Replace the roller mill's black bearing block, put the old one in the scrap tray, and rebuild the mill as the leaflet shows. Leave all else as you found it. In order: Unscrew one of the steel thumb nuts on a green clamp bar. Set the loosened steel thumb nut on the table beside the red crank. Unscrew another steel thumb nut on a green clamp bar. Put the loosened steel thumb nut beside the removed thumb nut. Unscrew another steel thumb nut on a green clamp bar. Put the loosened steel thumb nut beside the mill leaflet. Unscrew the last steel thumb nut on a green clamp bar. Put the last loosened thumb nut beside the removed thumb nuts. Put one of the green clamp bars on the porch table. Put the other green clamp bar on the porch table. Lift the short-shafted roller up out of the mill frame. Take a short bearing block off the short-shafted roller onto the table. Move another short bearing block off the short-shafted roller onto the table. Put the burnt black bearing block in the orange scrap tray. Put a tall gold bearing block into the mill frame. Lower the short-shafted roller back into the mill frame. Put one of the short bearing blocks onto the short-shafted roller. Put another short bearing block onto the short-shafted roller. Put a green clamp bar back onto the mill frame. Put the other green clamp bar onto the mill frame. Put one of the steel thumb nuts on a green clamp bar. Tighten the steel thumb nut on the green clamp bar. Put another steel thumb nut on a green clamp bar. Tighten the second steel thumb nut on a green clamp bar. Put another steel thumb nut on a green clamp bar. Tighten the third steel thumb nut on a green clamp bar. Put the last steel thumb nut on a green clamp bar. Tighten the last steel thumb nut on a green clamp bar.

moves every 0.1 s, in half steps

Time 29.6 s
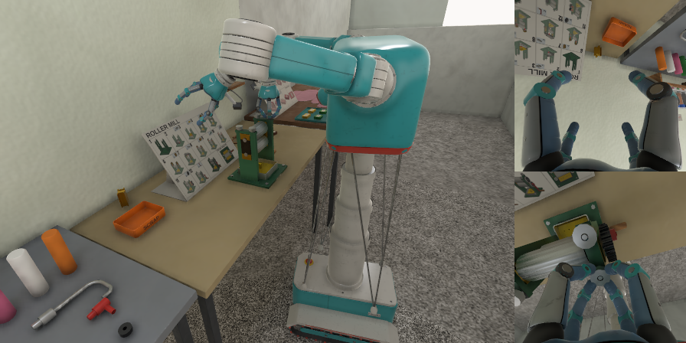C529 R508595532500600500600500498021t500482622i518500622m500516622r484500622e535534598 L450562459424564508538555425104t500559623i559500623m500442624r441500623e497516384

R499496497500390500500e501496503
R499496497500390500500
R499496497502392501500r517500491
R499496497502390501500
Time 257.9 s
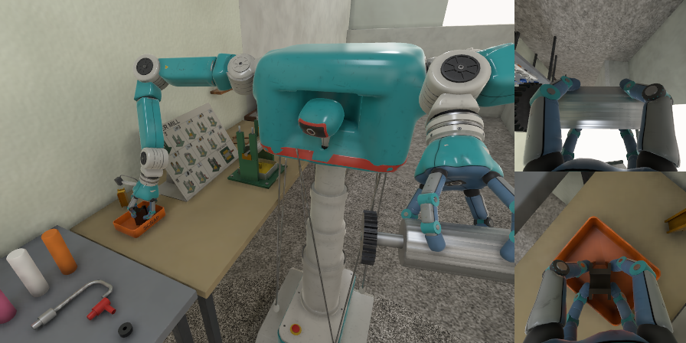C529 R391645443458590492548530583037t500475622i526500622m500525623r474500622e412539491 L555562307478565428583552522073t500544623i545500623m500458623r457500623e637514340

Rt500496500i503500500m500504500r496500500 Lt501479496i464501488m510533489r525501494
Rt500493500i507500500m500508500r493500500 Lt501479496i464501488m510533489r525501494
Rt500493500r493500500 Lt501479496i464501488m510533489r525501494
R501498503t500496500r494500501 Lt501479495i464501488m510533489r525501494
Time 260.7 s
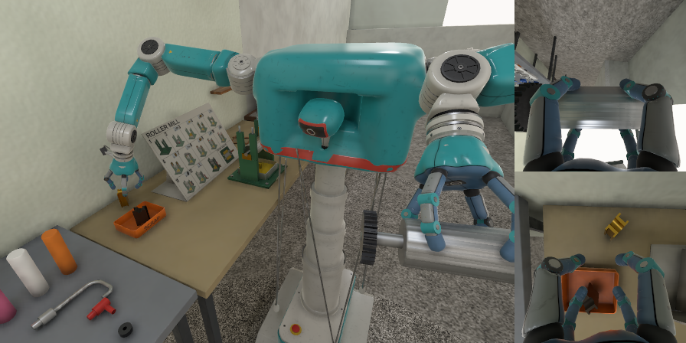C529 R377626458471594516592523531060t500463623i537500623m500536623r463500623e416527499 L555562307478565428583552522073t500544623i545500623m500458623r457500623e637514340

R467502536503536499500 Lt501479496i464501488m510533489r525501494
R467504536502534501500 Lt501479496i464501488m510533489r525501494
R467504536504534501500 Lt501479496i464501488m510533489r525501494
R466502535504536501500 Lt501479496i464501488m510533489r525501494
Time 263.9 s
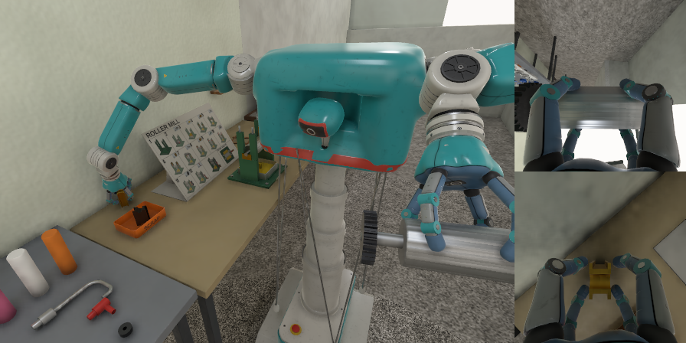C529 R362645474485591539589529466048t500470624i531500623m500531623r469500623e411546484 L555562307478565428583552522073t500544623i545500623m500458623r457500623e637514340

Ri488500500m500488500r511500500 Lt501479496m510533489r525501494
Rt500506500i495500500m500494500r510500500 Lt501479496m510533489r525501494
Rt500503499i498500499m500497499r501500500 Lt501479495m510533489r525501494
R501498503500502500500t500511495i486500494m500486494r512500495 Lt501479495m510533489r525501494
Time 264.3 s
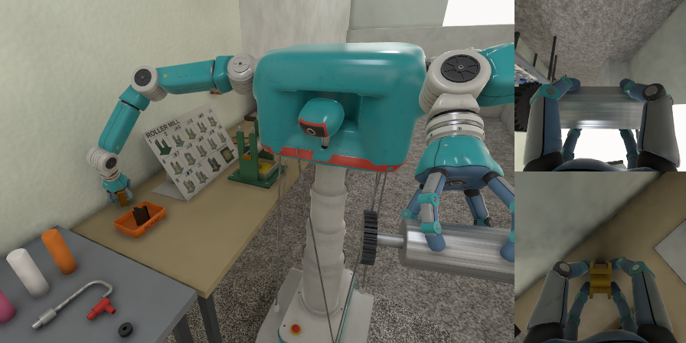C529 R362645474485591539589529466036t500476624i526500624m500525624r475500624e411546484 L555562307478565428583552522073t500544623i545500623m500458623r457500623e637514340

Rt500519491i474500487m500475487r523500488 Lt501479496m510533489r525501494
R499498502t500523487i469500482m500469481r530500482 Lt501479496m510533489r525501494
Ri470500483m500470483r528500484 Lt501479496m510533489r525501494
Lt501479496m510533489r525501494
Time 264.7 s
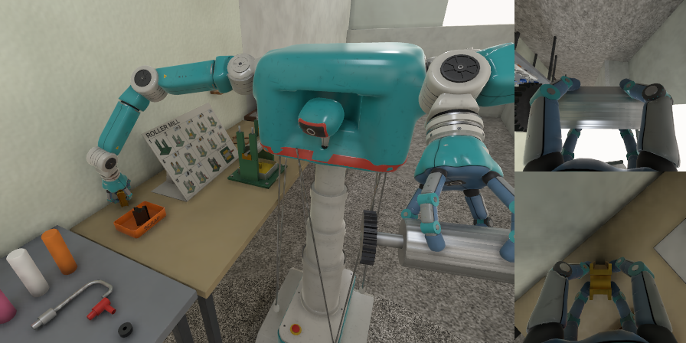C529 R362645474485591539589529465031t500478623i524500623m500523623r477500622e411546484 L555562307478565428583552522073t500544623i545500623m500458623r457500623e637514340

Rt500521489 Lt501479496m510533489r525501494
Lt501479496m510533489r525501494
Lt501479496m510533489r525501494
R501494503 Lt501479496m510533489r525501494
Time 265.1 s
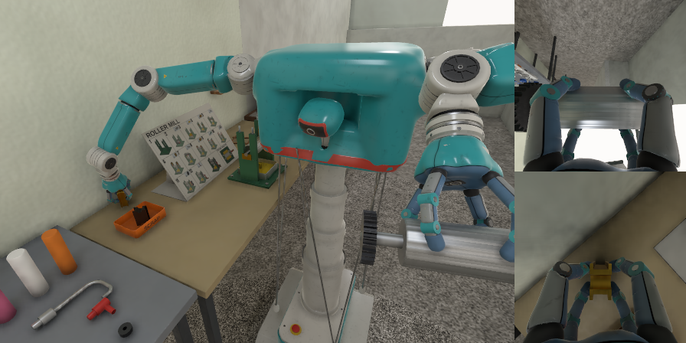C529 R362645474485591539589529465031t500478623i524500623m500523623r477500622e411546484 L555562307478565428583552522073t500544623i545500623m500458623r457500623e637514340

R502484501 Lt501479496m510533489r525501494
R503472497 Lt501479496m510533489r525501494
R504466493 Lt501479495m510533489r525501494
R505468491 Lt501479495m510533489r525501494
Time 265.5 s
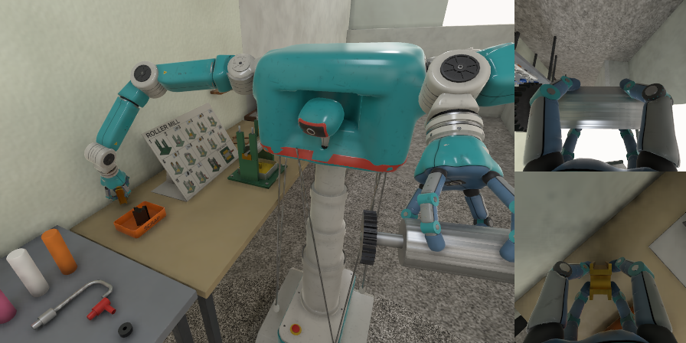C529 R362640473485591539589529465031t500478623i524500623m500523623r477500622e411543485 L555562307478565428583552522073t500544623i545500623m500458623r457500623e637514340

R503478497 Lt501479496m510533489r525501494
Lt501479496m510533489
R501496503 Lt501479496m510533489
Lt501479496m510533489
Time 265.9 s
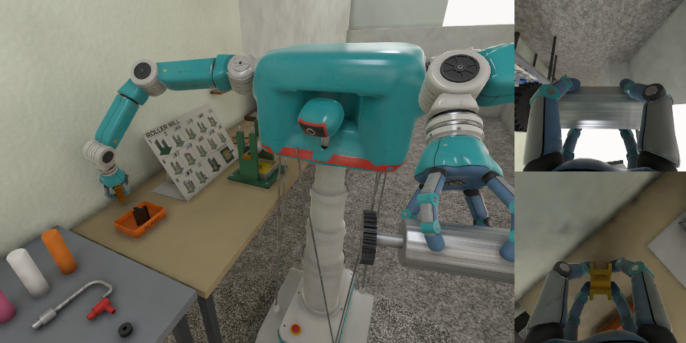C529 R362639472485591539589529465031t500478623i524500623m500523623r477500622e411542486 L555562307478565428583552522073t500544623i545500623m500458623r457500623e637514340

R502494501500498500500 Lt501479496m510533489
R501478503500494500500 Lt501479496m510533489
R503458503498490499500 Lt501479496m510533489
R507430498496482499500 Lt501479496m510533489
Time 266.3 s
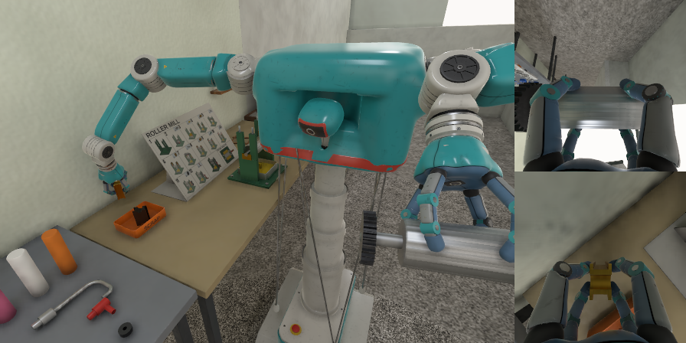C529 R363633472484591538591529470031t500478623i524500623m500523623r477500622e412539488 L555562307478565428583552522073t500544623i545500623m500458623r457500623e637514340

R516412490495474496500 Lt501479496m510533489
R539418471495472496500 Lt501479495m510533489
R562434451497470497500 Lt501479495m510533489
R572444439496470499500 Lt501479496m510533489
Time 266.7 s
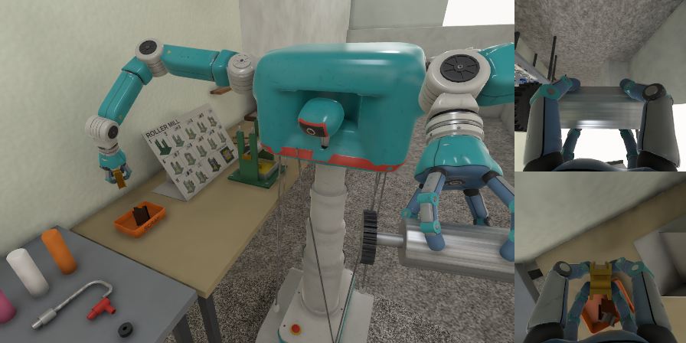C529 R372618463479593531596526490031t500478623i524500623m500523623r477500622e415528496 L555562307478565427583552522073t500544623i545500623m500458623r457500623e637514340

R573448437496470499500 Lt501479496m510533489
R572450439496472499500 Lt501479496m510533489
R574450440496472499500 Lt501479496m510533489
R575450438498472499500 Lt501479496m510533489
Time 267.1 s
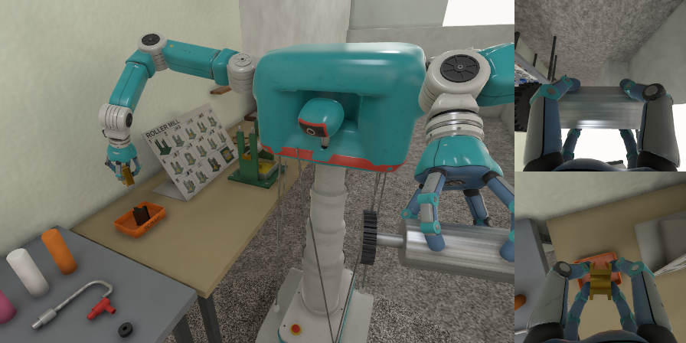C529 R387608449473594523596525510031t500478623i524500623m500523623r477500622e416524498 L555562307478565427583552522073t500544623i545500623m500458623r457500623e637514340

R573450437498470499500 Lt501479496m510533489
R572452439498470499500e497490478 Lt501479496m510533489
R574450440499470502500 Lt501479496m510533489
R572450439499472502500 Lt501479496m510533489
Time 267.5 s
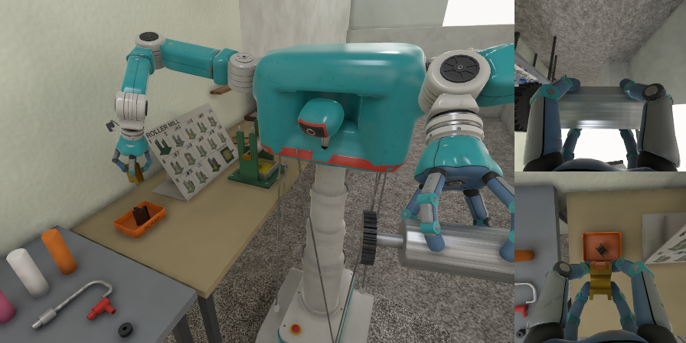C529 R402598434468593516592525531031t500478623i524500623m500523623r477500622e416522494 L555562307478565428583552522073t500544623i545500623m500458623r457500623e637514340

R575450438499472502500m501471483 Lt501479495m510533489
R572450439499472502500m501471483 Lt501479495m510533489
R574450440499470502500m501471483 Lt501479496m510533489
R574450440501470504500m501471483 Lt501479496m510533489
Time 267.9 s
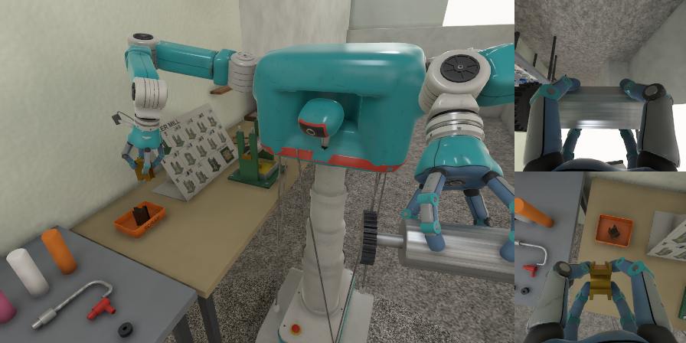C529 R418588420465593509583527550031t500478623i524500623m500523623r477500622e414522483 L555562307478565428583552522073t500544623i545500623m500458623r457500623e637514340

R572452439501472504500m501471483e500488422 Lt501479496m510533489
R572452439501472504500m501471483 Lt501479496m510533489
R572452441500472506500m501471483 Lt501479496m510533489
R565456448502476507500m502471483 Lt501479496m510533489
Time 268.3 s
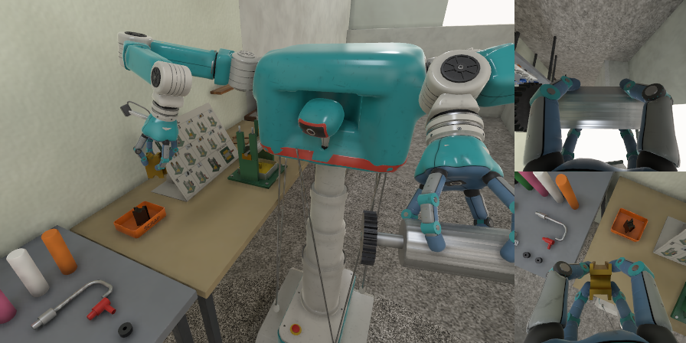C529 R433579405460592502569529566031t500478623i524500623m500523623r477500622e414519466 L555562307478565428583552522073t500544623i545500623m500458623r457500623e637514340

R554462456501480504500m502471483 Lt501479496m510533489
R539472471501486503500m502471483 Lt501479496m510533489
R525482483499490502500m502471483 Lt501479496m510533489
R513490494m502471483 Lt501479495m510533489
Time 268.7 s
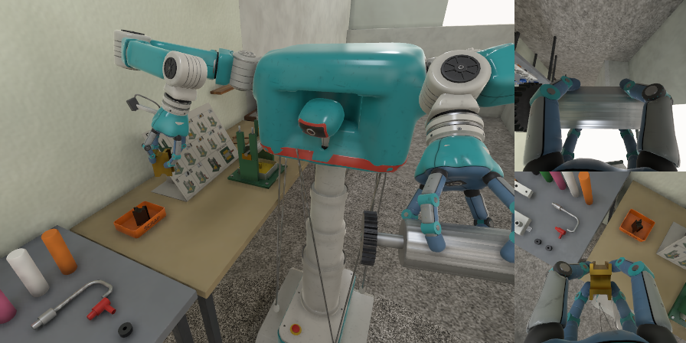C529 R440574398458591499562530573031t500478623i524500623m500523623r477500622e416518455 L555562307478565428583552522073t500544623i545500623m500458623r457500623e637514340

Rm502471483 Lt501479495m510533489
R501496504500500500500m502471483 Lt501479496m510533489
R501496504m502471483 Lt501479496m510533489
Rm502471483 Lt501479496m510533489 B499500499
Rm502471483 Lt501479496m510533489 B494500493
